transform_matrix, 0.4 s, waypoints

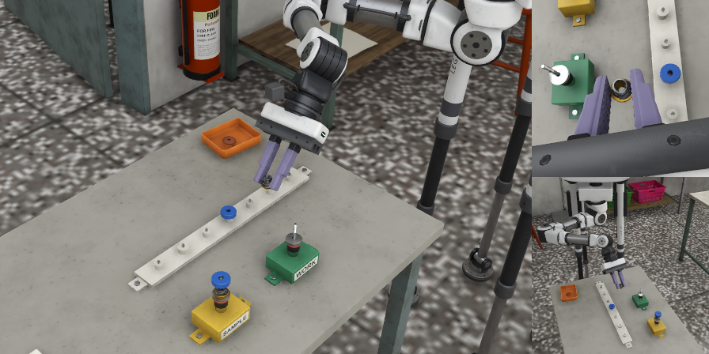R 798 143 114, 62 33 -71, 47 -88 0, 20. Base. Camera 1287 1010 909, -38 -68 -62, -89 46 4
matrix: 0.626 0.474 0.619 0.798 0.338 -0.880 0.333 0.143 0.703 0.000 -0.711 0.114; gripper: 0.020
base: 0.000 0.000 0.000

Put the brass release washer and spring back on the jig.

matrix: 0.507 0.695 0.509 0.797 0.490 -0.719 0.493 0.210 0.709 -0.001 -0.705 0.130; gripper: 0.000
